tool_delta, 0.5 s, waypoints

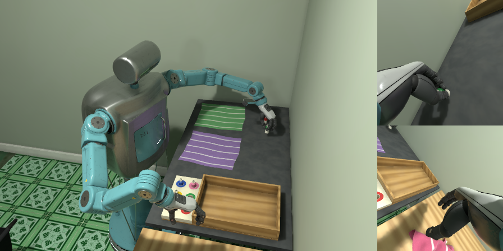R -40 862 661, 0 100 0, 100 0 6, 65, tips 15 7 125, 21 87 125, 4 87 125. L 386 1004 1362, 0 100 0, -70 0 72, 9, tips 16 -34 124, 21 -53 124, 4 -63 125. Base. Camera 1072, -2 58 81, 100 4 0

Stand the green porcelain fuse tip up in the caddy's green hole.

R500500500500500500501t500500500i500501500m500501500 L597497451501500521491t499493498i500502500m500507498
